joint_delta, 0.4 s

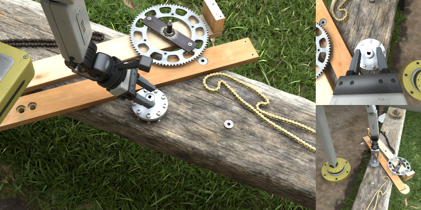R joints -7 122 48 88 -47 166, 494 -90 509, 23 -71 -67, -95 -32 0, 34. Camera -75 -325 1468, 49 18 -85, 40 -92 4

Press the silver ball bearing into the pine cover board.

R500518472508501487500
